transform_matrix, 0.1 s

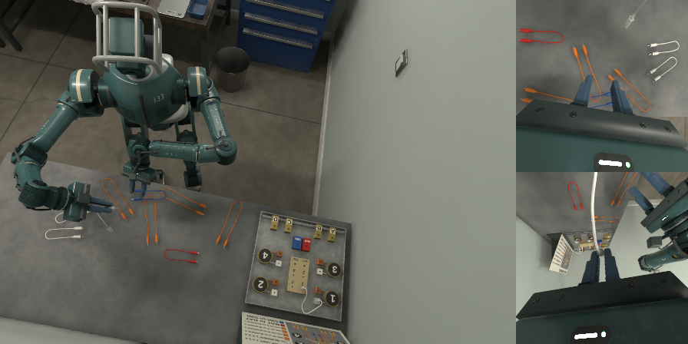R 538 -109 1167, 4 71 -70, -100 6 0, 11. L 420 -56 985, 48 -25 -84, -46 -89 0, 34. Base. Camera 901 210 2203, -39 17 -91, 14 98 12
right matrix: -0.040 -0.998 0.038 0.538 -0.703 0.055 0.709 -0.109 -0.710 0.001 -0.705 1.167; gripper: 0.011
left matrix: 0.747 -0.457 0.483 0.420 -0.385 -0.890 -0.246 -0.056 0.542 -0.002 -0.840 0.985; gripper: 0.034
base: 0.000 0.000 0.000

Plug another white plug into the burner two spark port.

right matrix: -0.040 -0.998 0.038 0.538 -0.704 0.055 0.709 -0.109 -0.710 0.001 -0.705 1.168; gripper: 0.000
left matrix: 0.744 -0.457 0.488 0.422 -0.381 -0.890 -0.252 -0.061 0.549 0.001 -0.836 0.982
